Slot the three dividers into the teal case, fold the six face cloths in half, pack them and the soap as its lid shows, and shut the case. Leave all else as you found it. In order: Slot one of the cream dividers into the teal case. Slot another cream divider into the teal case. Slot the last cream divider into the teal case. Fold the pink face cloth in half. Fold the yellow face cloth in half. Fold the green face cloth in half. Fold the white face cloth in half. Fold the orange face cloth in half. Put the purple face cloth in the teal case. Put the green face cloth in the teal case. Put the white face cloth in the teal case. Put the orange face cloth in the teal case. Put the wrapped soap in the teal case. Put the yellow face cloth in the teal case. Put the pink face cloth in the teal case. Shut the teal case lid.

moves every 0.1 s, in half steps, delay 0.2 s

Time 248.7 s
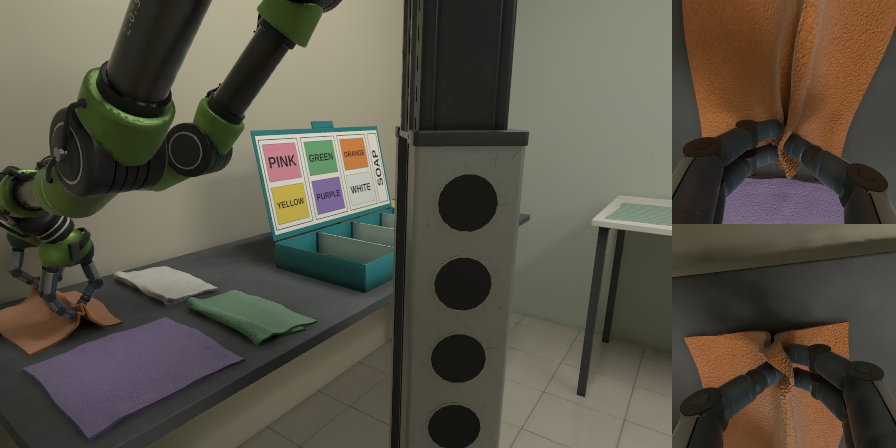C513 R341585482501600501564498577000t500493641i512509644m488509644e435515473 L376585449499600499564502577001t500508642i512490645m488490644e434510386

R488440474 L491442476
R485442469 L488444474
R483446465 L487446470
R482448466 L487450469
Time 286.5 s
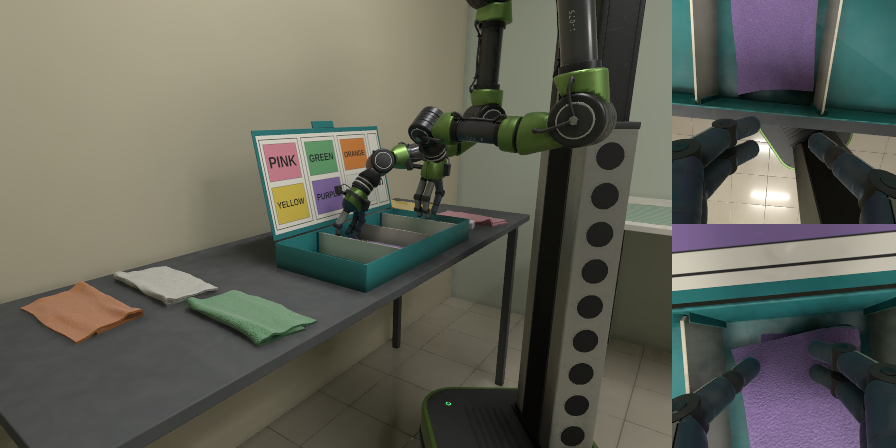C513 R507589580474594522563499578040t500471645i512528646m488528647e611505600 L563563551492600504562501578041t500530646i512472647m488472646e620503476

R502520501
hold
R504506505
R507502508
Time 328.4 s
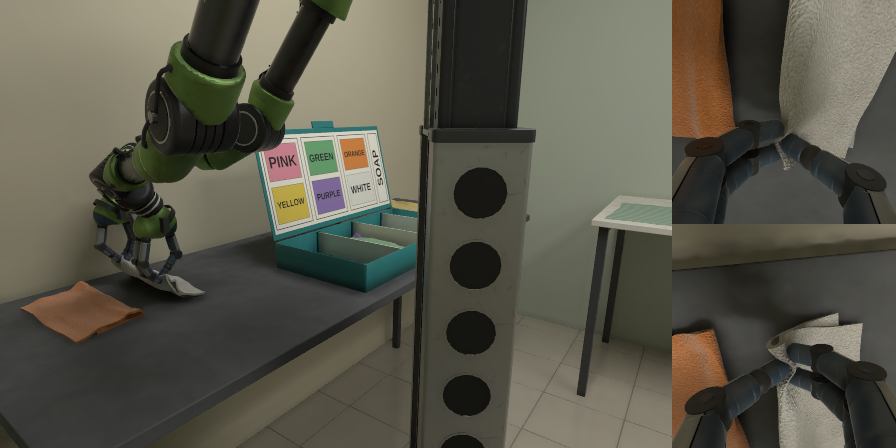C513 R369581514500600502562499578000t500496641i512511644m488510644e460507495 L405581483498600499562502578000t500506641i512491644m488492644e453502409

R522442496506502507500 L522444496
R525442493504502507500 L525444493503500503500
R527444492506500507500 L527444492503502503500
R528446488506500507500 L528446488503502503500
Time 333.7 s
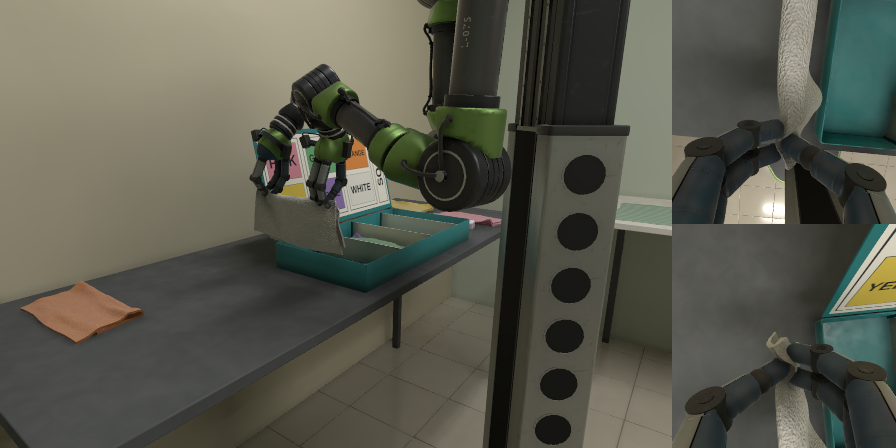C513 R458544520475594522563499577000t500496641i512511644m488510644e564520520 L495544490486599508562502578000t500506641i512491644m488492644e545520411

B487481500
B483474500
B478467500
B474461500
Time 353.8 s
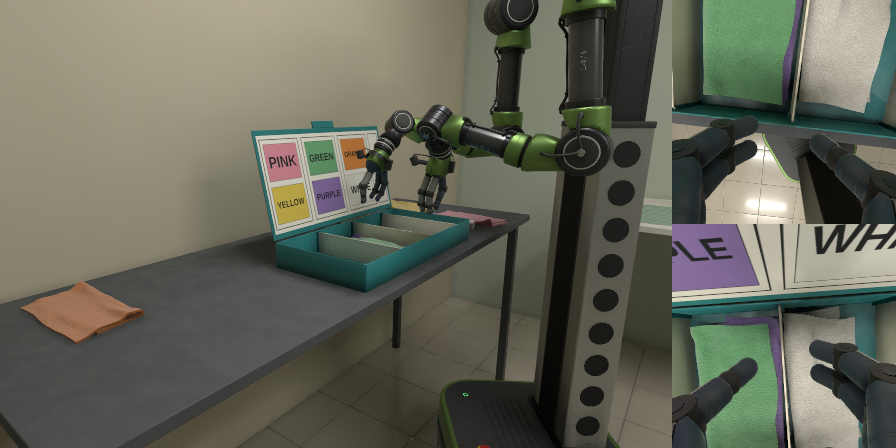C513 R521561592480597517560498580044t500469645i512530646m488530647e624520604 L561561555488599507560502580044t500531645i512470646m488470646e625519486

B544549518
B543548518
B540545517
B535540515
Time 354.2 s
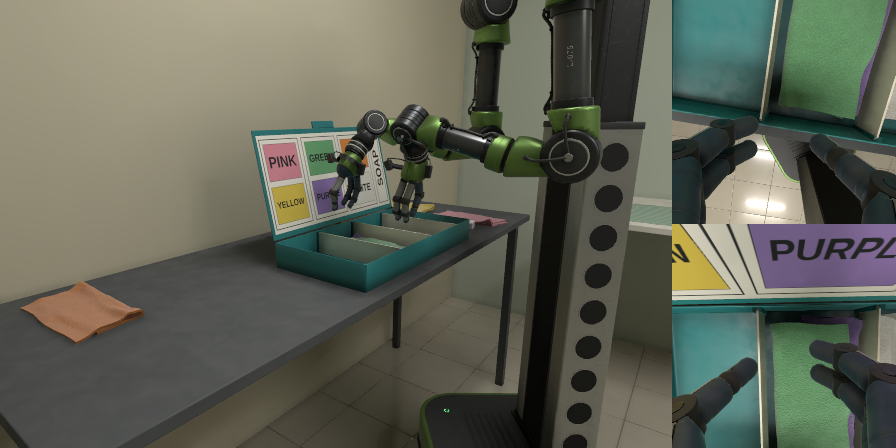C513 R499562565480597516556498583044t500469645i512530646m488530647e601520584 L541561531488599506555502583044t500531645i512470646m488470646e609519466

B530533512
B523526509
B515517506
B507508503
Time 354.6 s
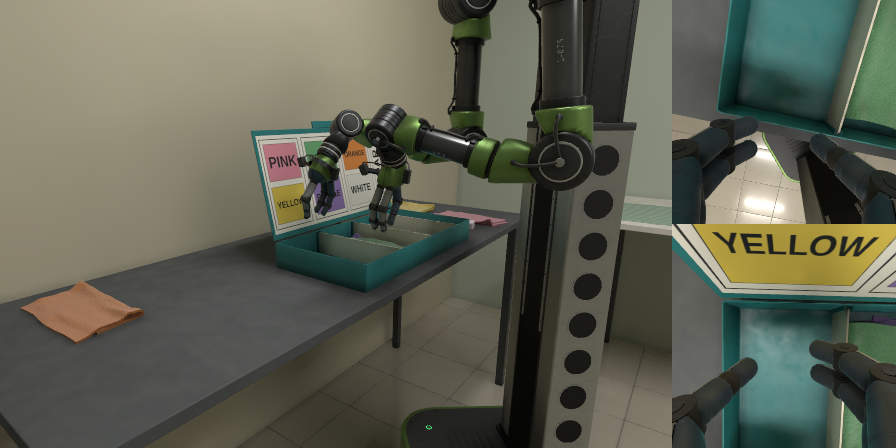C513 R483562543479597515552498585044t500469645i512530646m488530647e587520568 L527562511488599506552501585044t500531645i512470646m488470646e599519450

B505504502
B511507503
B521514506
B531521508
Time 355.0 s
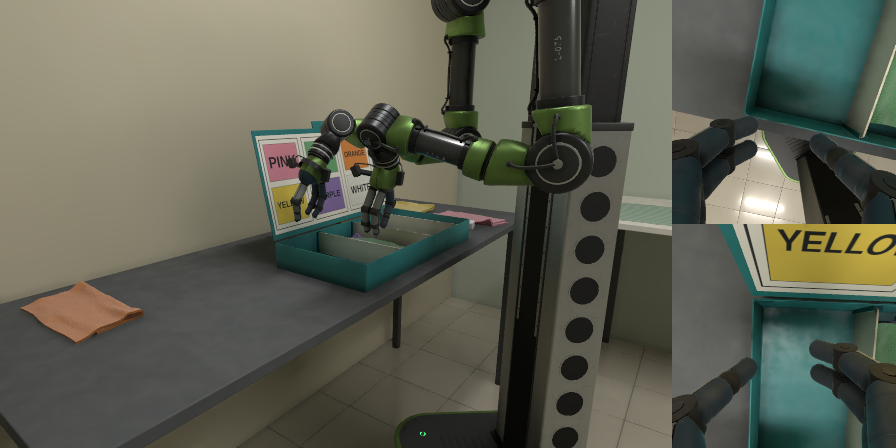C513 R480561539479597515551498586044t500469645i512530646m488530647e583520565 L524561507487599505551502586044t500531645i512470646m488470646e596519447

B539527510
B546532512
B550535514
B553537515
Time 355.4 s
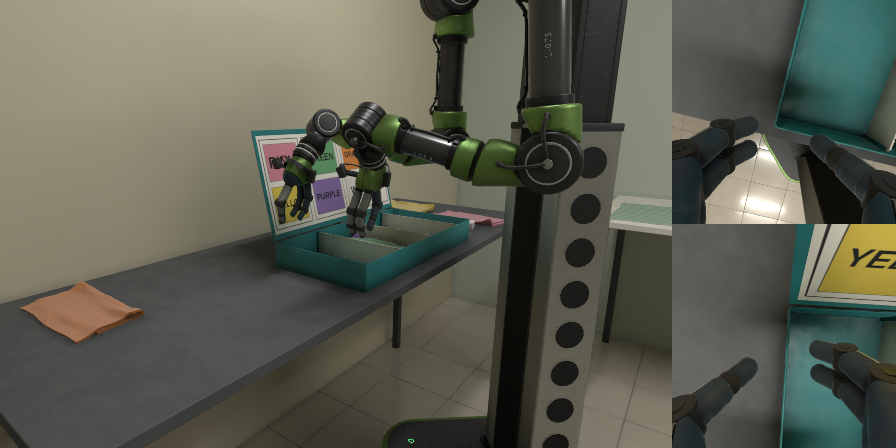C513 R465561526478597514549498587044t500469645i512530646m488530647e565520552 L510561495487599505549502587044t500531645i512470646m488470646e582519435

B554538515
B554538514
B552536514
B549533513
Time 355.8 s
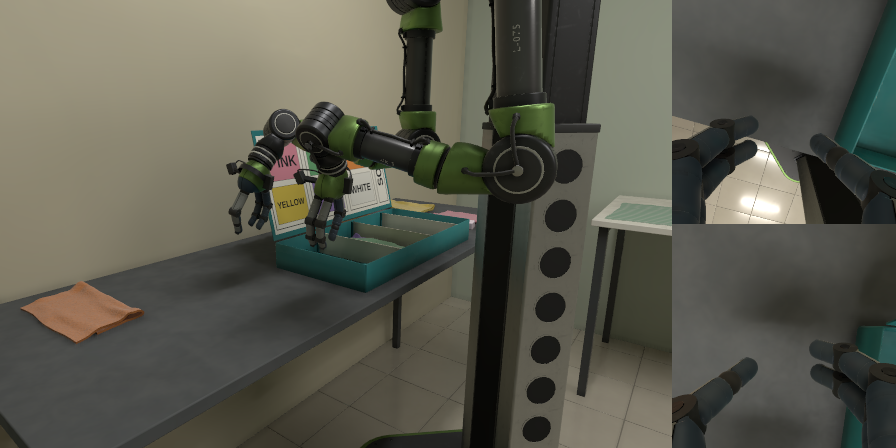C513 R443562503478597513545498589044t500469645i512530646m488530647e542520534 L489561474487599504545502589044t500531645i512470646m488470646e563519417

B543530512
B536525510
B527519508
B518512505
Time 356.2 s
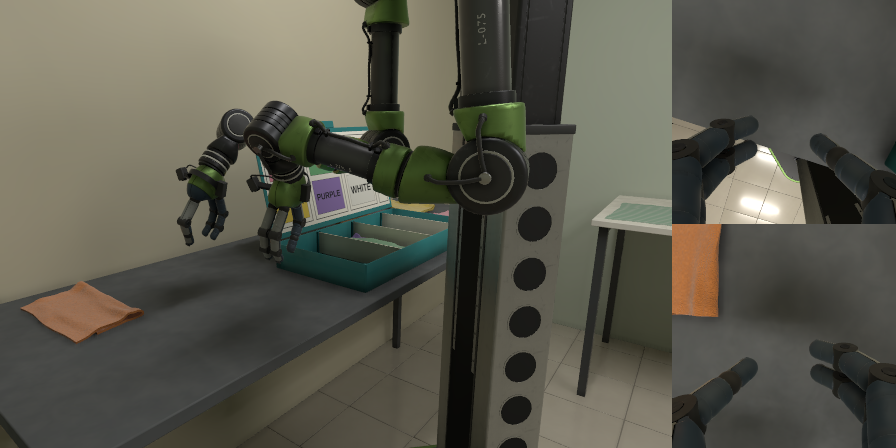C513 R423562481478597513542498591044t500469645i512530646m488530647e523520518 L471562454487599504542501591044t500531645i512470646m488470646e549519402

B508506502
hold
hold
hold
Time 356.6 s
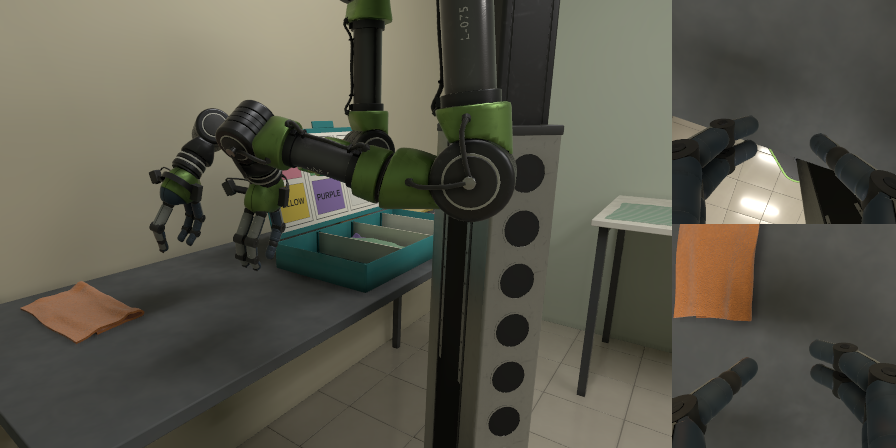C513 R418562474477597512541498591044t500469645i512530646m488530647e519520513 L466562448487599504540502591044t500531645i512470646m488470646e546519398

hold
hold
hold
hold
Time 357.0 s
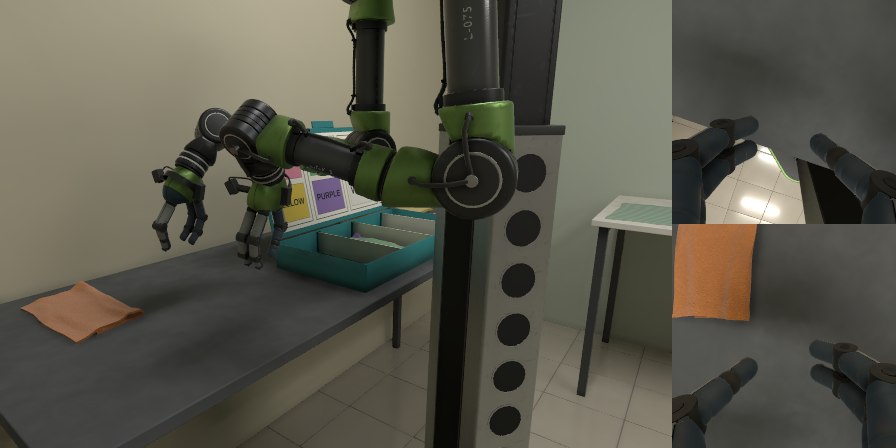C513 R418561475477597512541498591044t500469645i512530646m488530647e518520513 L466561449487599504540502591044t500531645i512470646m488470646e545519398

hold
hold
hold
hold
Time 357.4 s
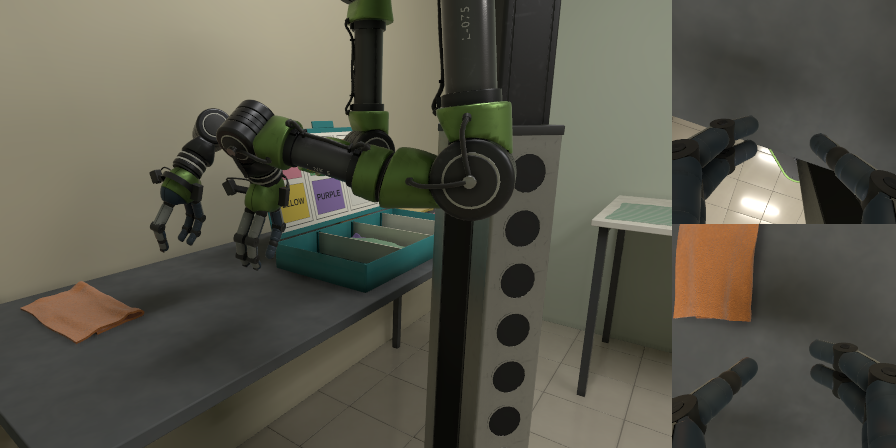C513 R418561475477597512541498591044t500469645i512530646m488530647e518520513 L466561448487599504540502591044t500531645i512470646m488470646e545519398

hold
R502502499 L502502499
R502514501e500514500 L502514501e500514500
R504532501e500532500 L504532501e500532500
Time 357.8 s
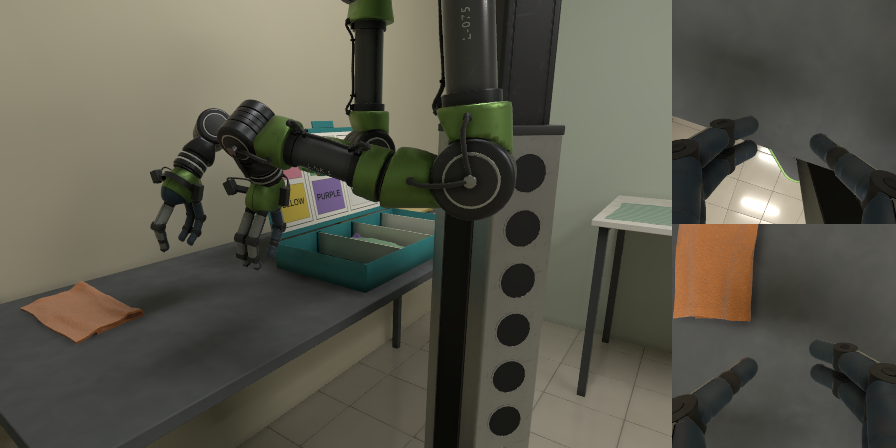C513 R418562475477597512541498591044t500469645i512530646m488530647e518520513 L466561448487599504540502591044t500531645i512470646m488470646e545519398

R502548501e500548500 L502550501e500548500
R502556499e500554500 L502558499e500552500
R502556499e500552500 L500556500e500552500
R502546499e500552500 L502546499e500552500
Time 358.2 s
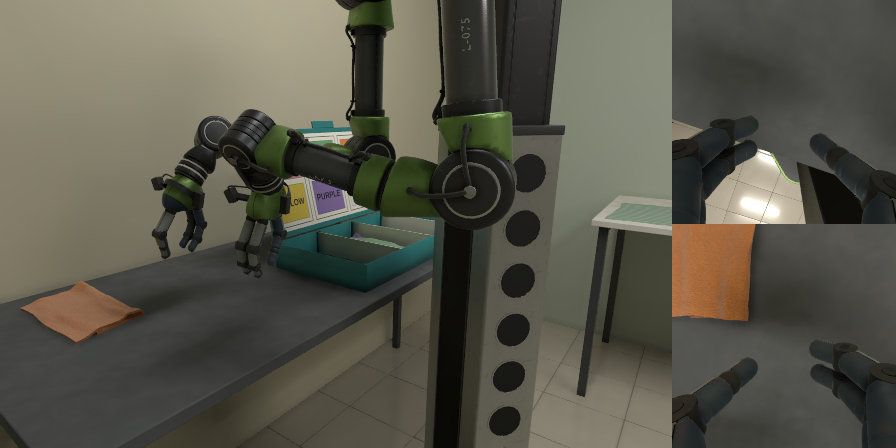C513 R418568475477597512541498591044t500469645i512530646m488530647e518527513 L466568448487599504540502591044t500531645i512470646m488470646e545526398

R502528499e500538500 L502528499e500538500
hold
hold
hold
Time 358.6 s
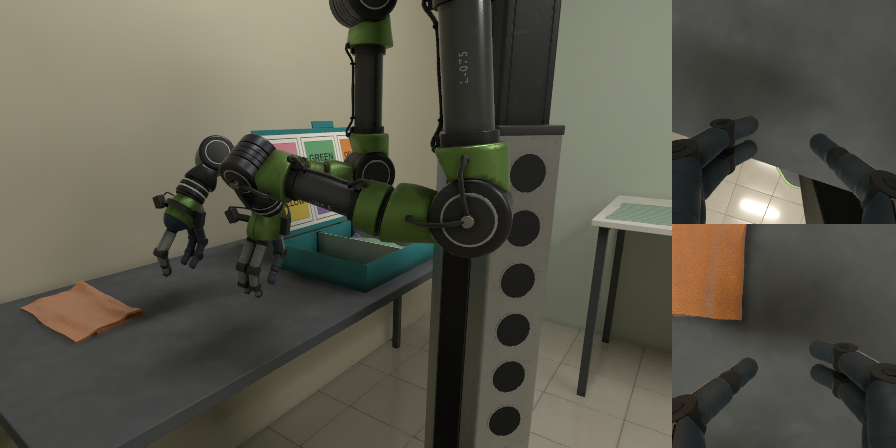C513 R418575475477597512541498591044t500469645i512530646m488530647e518534513 L466575448487599504540502591044t500531645i512470646m488470646e545533398

hold
R493500504 L502500501499506504500
R483498507499502498500 L502498501497512511500
R468498512497504497500 L504498501495522518500
R458498514496504495500 L504500501493528525500
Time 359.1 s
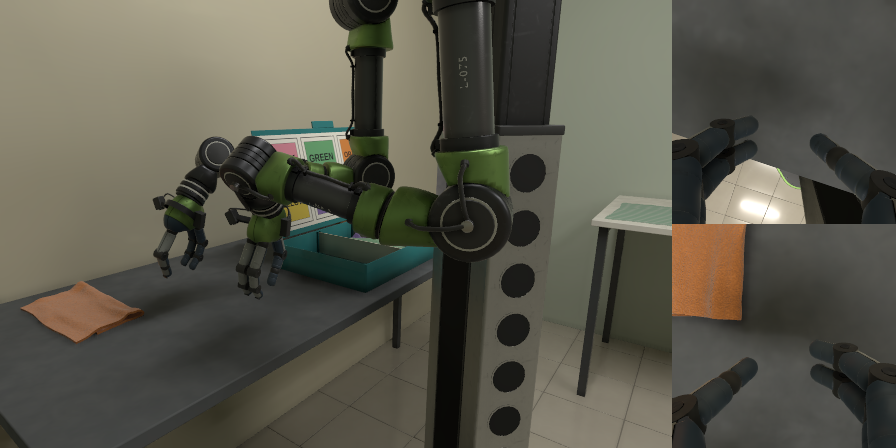C513 R417575475477597512541498591044t500469645i512530646m488530647e517534513 L466575448486599504542503591044t500531645i512470646m488470646e546533398

R451498517496504495500 L504500501493532527500
R451500517498504494500 L502500499491534528500
R451498517498504494500 L502500499491536526500
R451498517496504495500 L502500499491536526500
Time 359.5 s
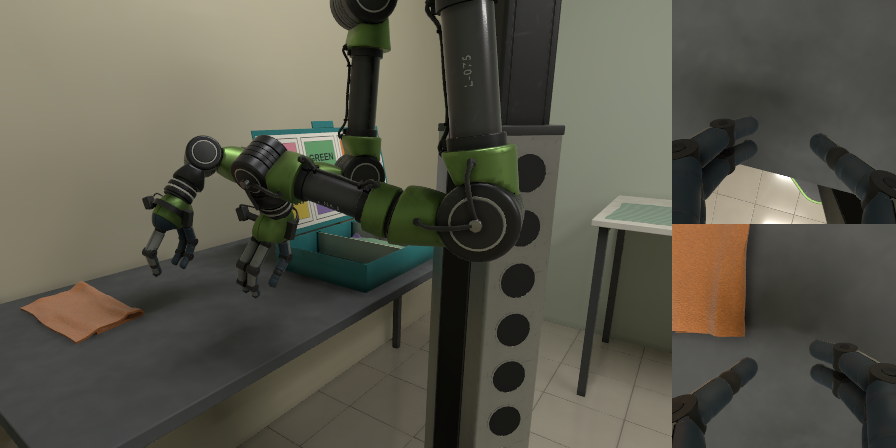C513 R410575477480598511543499590044t500469645i512530646m488530647e509534511 L466575449472596504555513582044t500531645i512470646m488470646e549532395

R453498516497504497500 L502500501491536526500
R453500516497506497500 L500500500491536526500
R453498516499506496500 L499500502491536526500
R453498516496504495500 L498500501490536524500
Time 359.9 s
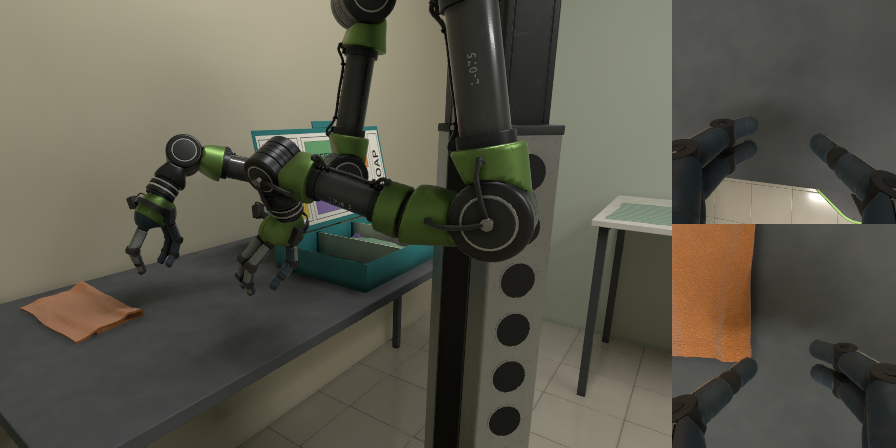C513 R402575480484598509545499589044t500469645i512530646m488530647e503533509 L466575448460592506567525570044t500531645i512470646m488470646e552531393

R455498516496504495500 L498502501488536524500
R456498515496504495500 L496500501488538524500
R456498515499504496500 L496500501488538522500
R456498515499504496500 L496500501488538522500
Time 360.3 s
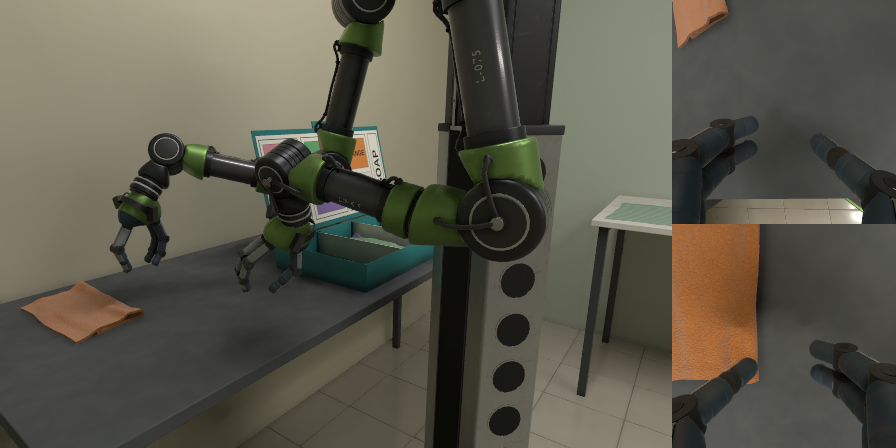C513 R393575483487599508548499588044t500469645i512530646m488530647e492531508 L464575449447584511576541550044t500531645i512470646m488470646e555530390

R458498514497504497500 L496502501487536520500
R458498514497504497500 L494502502487536520500
R458498514497504497500 L494500502487538520500
R460498514497504497500 L492500502485538521500
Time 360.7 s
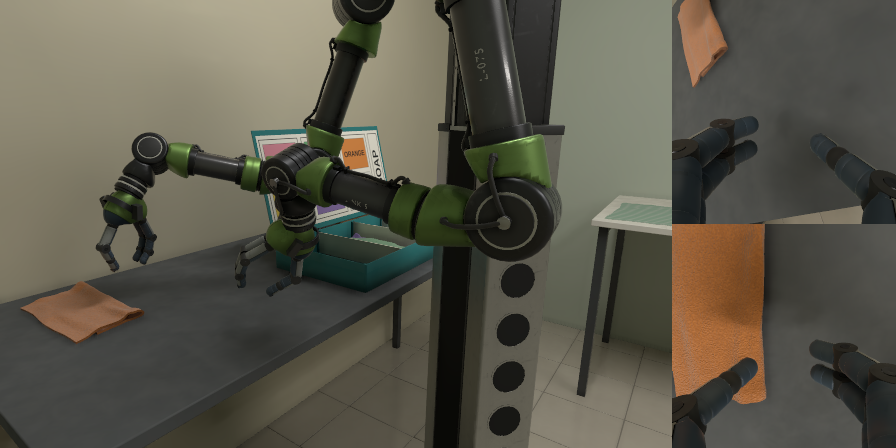C513 R385575485490599507550499587044t500469645i512530646m488530647e484528508 L463575449440578518579554528044t500531645i512470646m488470646e556530389

R462498513497504497500 L492500500485538521500
R464498513499504496500 L492500500485538519500
R464498513499502496500 L492500500485538519500
R466500512499502496500 L490500501482538518500
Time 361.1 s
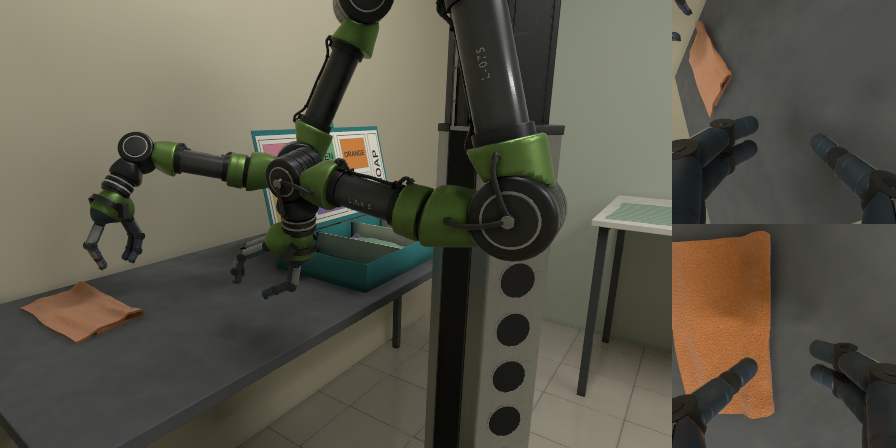C513 R379575487493600506552499586044t500469645i512530646m488530647e478526508 L462575450436573525576564508044t500531645i512470646m488470646e557529388

R466498512497502497500 L490500503482536518500
R468498512497504497500 L488500503482536518500
R470498511 L488500503482538518500
R471498509499504498500 L488500501482538516500
